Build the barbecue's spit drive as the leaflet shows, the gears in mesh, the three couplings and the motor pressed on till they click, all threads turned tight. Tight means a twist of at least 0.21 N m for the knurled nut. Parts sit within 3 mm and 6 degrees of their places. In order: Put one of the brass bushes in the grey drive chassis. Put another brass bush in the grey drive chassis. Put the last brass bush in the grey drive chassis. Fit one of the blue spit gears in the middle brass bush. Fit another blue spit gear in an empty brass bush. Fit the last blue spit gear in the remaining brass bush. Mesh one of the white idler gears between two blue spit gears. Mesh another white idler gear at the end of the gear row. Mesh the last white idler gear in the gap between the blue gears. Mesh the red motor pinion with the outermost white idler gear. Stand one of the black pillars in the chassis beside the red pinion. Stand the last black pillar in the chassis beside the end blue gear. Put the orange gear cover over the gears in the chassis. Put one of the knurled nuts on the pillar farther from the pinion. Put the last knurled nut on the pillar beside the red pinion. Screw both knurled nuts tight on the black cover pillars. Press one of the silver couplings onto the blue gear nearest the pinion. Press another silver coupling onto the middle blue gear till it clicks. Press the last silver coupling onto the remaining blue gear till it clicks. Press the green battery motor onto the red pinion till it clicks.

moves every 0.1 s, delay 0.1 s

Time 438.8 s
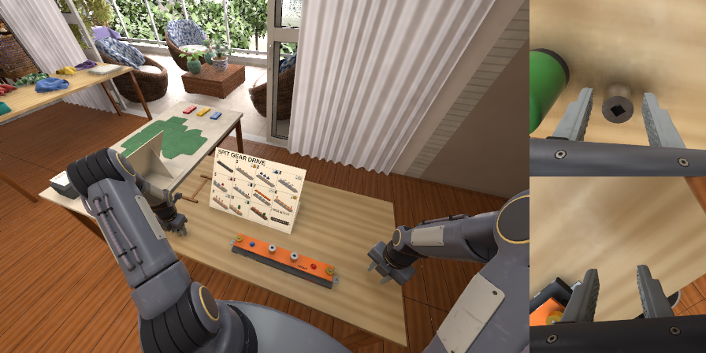C544 R596675312500600500557500418037e585547278 L408699365500600500596500471048e418572327

hold
L500499499500500500460
L500499499500500500460
L500499499500500500460
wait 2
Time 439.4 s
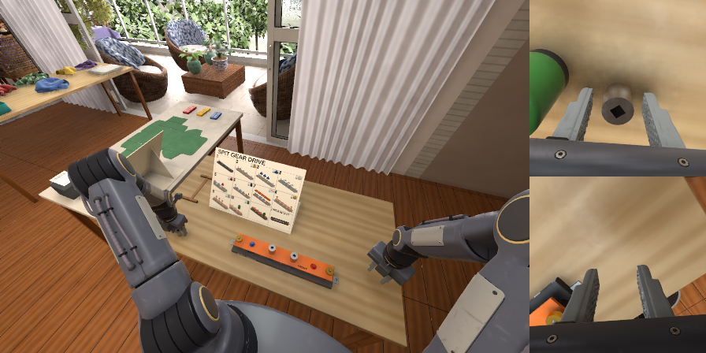C544 R596675312500600500557500418037e585547278 L408699365500600500596500471042e418572327

L501499499500500500465
hold
hold
L500499499
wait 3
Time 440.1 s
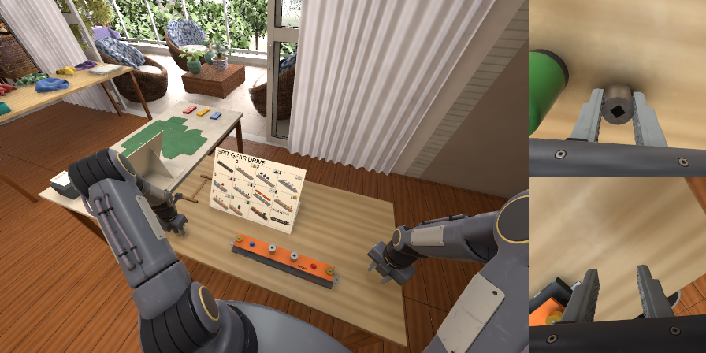C544 R596675312500600500557500418037e585547278 L408699365500600500596500471027e418572327

hold
L501490499e499494495
L503481498
L510473497
L520470495
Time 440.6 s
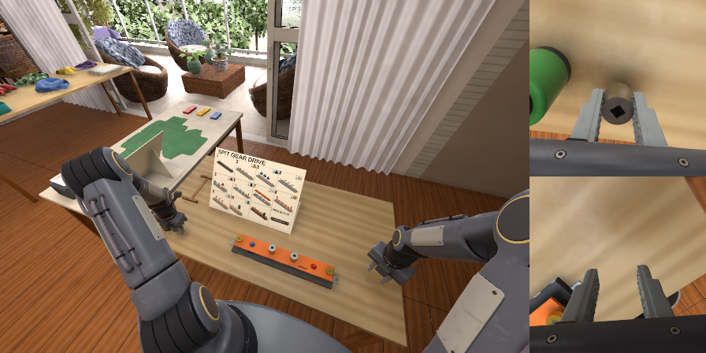C544 R596675312500600500557500418037e585547278 L410693364500600500596500471027e419568324

L533471492
L544474489
L550479488
L552483488
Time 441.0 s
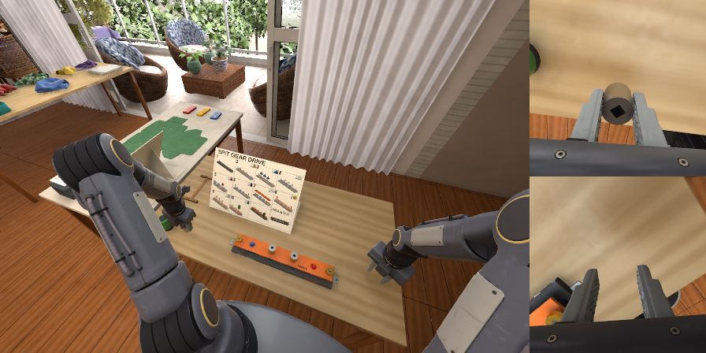C544 R596675312500600500557500418037e585547278 L426683361500600500596500471027e428557321

L554487487
L553489487
L553491487
L553493487
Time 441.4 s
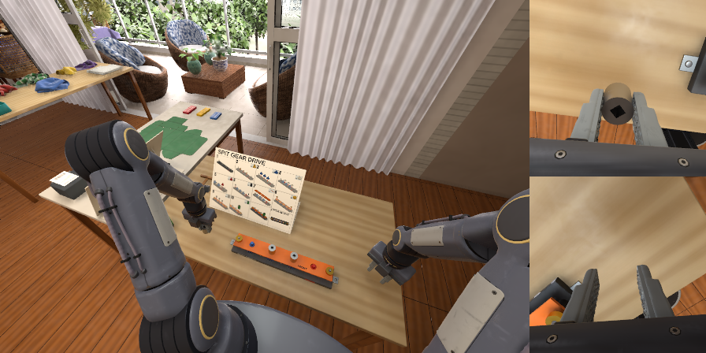C544 R596675312500600500557500418037e585547278 L448678356500600500596500471027e439550320

L554495487
L556497487
L555499487
L553501487
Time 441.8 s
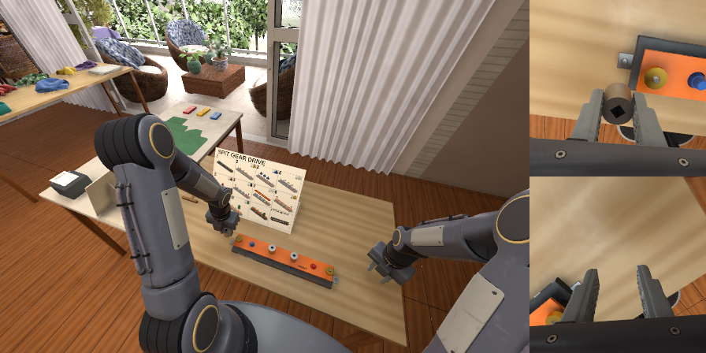C544 R596675312500600500557500418037e585547278 L471677351500600500596500471027e453548321

L547503489
L540506490
L529508493
L518509495
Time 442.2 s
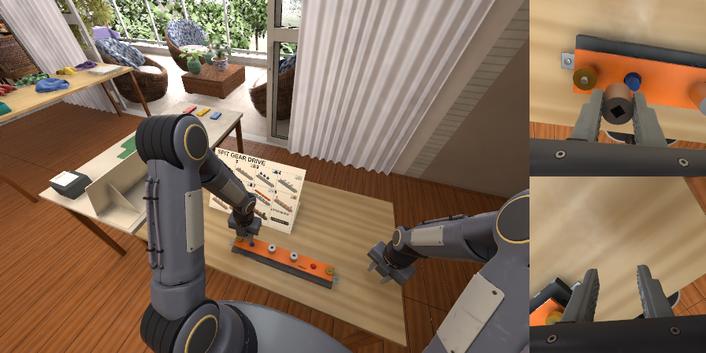C544 R596675312500600500557500418037e585547278 L488680347500600500596500471027e466549324

L508506497
hold
hold
hold
hold
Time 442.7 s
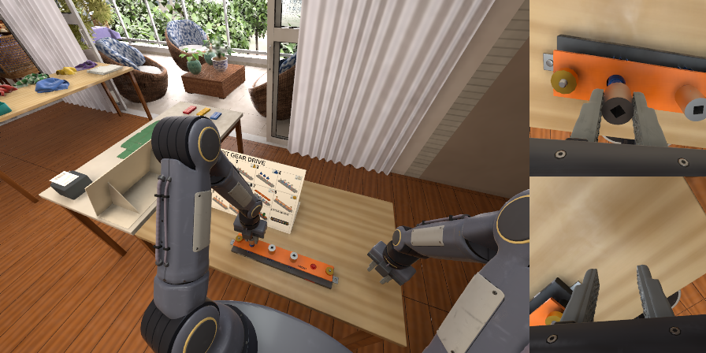C544 R596675312500600500557500418037e585547278 L490681346500600500596500471027e468550325

hold
L499500500
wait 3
L500502499
L500505499
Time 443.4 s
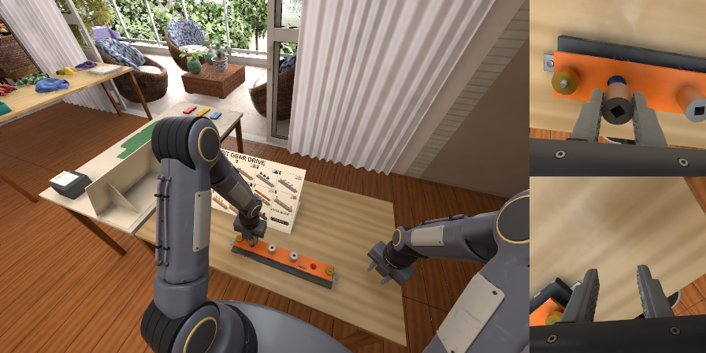C544 R596675312500600500557500418037e585547278 L490681347500600500596500471027e468551325

L499505499
L499504499
L499504499
L500504499
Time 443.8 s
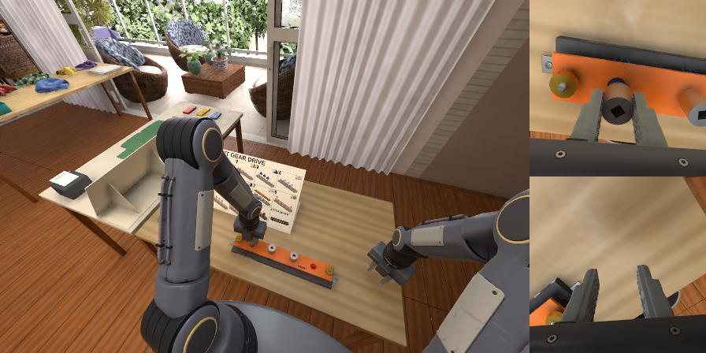C544 R596675312500600500557500418037e585547278 L490684346500600500596500471027e470552327

hold
hold
hold
L500501499
L500503499
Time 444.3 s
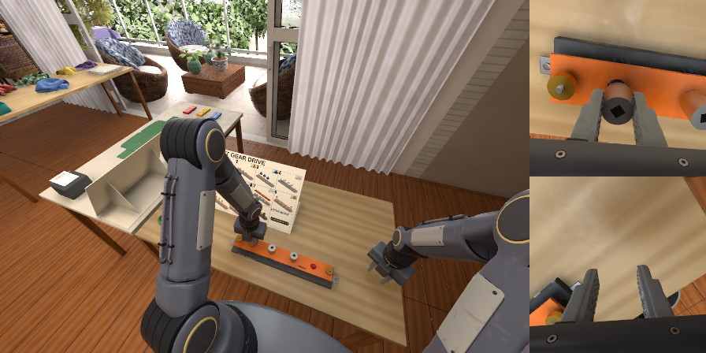C544 R596675312500600500557500418037e585547278 L490685347500600500596500471027e470553327

L500504499
L500504499
L500506499
L500508499
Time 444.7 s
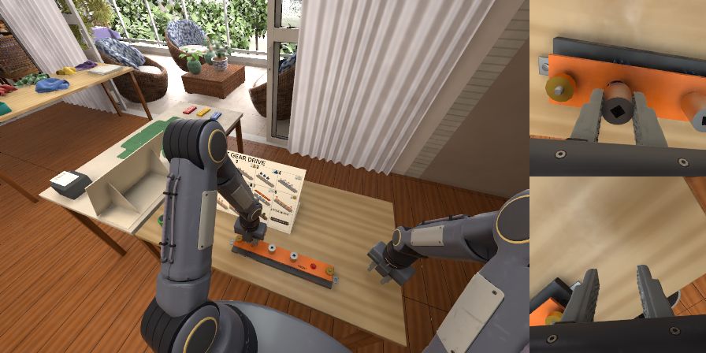C544 R596675312500600500557500418037e585547278 L490686347500600500596500471027e471553328

L499509499
L499510499
L500509499
L500509499
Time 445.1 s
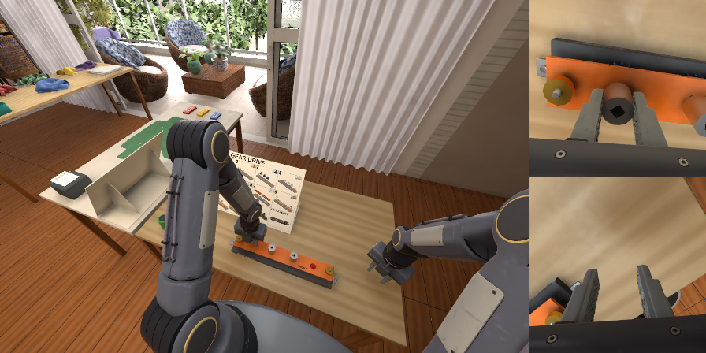C544 R596675312500600500557500418037e585547278 L490687347500600500596500471027e472554329

hold
hold
L499503499
L499498498
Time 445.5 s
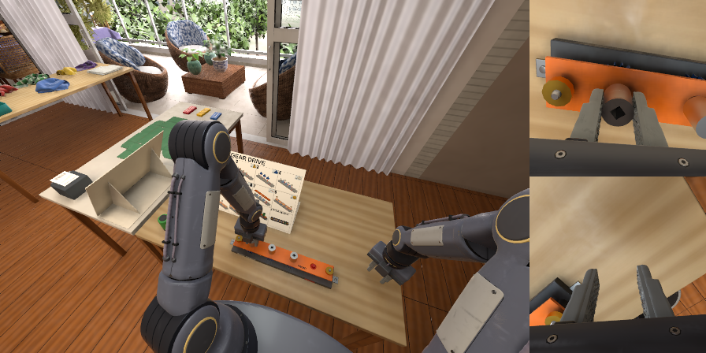C544 R596675312500600500557500418037e585547278 L490688347500600500596500471027e472555329

L499497498
hold
hold
L500499499
L500499499500500500510
